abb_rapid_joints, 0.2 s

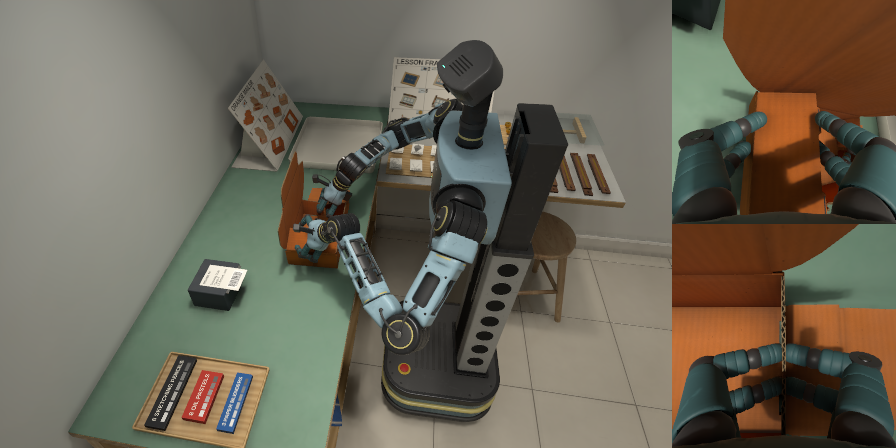R joints 42 40 -63 121 28 -88 155, 473 -118 23, 50 1 -87, 3 -100 0, 0, tips 19 -6 107, 19 6 106, -19 6 106, -19 -7 107. L joints 21 43 -36 130 33 -70 157, 484 99 93, 61 -38 -69, 2 -86 50, 47, tips 19 38 124, 19 -24 123, -19 -44 124, -19 37 128. Torso joints 625. Base. Camera 212 992 1027, 14 -72 -68, -99 -16 -3
T_ROB_R: MoveAbsJ [41.8,40.3,-63.0,120.9,28.5,-88.0,155.0], vmax, fine, tool0;
T_ROB_R: g_MoveTo 0.0;
T_ROB_R: Set_thumb [18.6,-5.9,106.6];
T_ROB_R: Set_index [18.6,6.2,106.2];
T_ROB_R: Set_middle [-18.6,6.0,106.4];
T_ROB_R: Set_ring [-18.6,-6.5,106.6];
T_ROB_L: MoveAbsJ [21.4,42.5,-35.9,130.3,33.3,-70.1,157.5], vmax, fine, tool0;
T_ROB_L: g_MoveTo 46.6;
T_ROB_L: Set_thumb [19.1,38.4,124.5];
T_ROB_L: Set_index [18.6,-24.5,123.2];
T_ROB_L: Set_middle [-18.6,-44.0,124.1];
T_ROB_L: Set_ring [-18.6,36.7,127.7];
Set_torso [625.4];
Set_base [0.0,0.0,0.0];

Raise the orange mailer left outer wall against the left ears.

T_ROB_R: MoveAbsJ [41.5,40.3,-63.3,120.4,28.1,-87.5,155.0], vmax, fine, tool0;
T_ROB_R: Set_thumb [18.6,4.9,98.0];
T_ROB_R: Set_index [18.6,-9.7,91.7];
T_ROB_R: Set_middle [-18.6,-8.5,93.4];
T_ROB_R: Set_ring [-18.6,8.2,93.5];
T_ROB_L: MoveAbsJ [16.7,43.5,-30.3,130.8,38.5,-64.6,156.2], vmax, fine, tool0;
T_ROB_L: g_MoveTo 62.1;
T_ROB_L: Set_thumb [19.1,48.4,132.5];
T_ROB_L: Set_index [18.6,-36.5,132.2];
T_ROB_L: Set_middle [-18.6,-49.0,132.1];
T_ROB_L: Set_ring [-18.6,45.7,132.7];
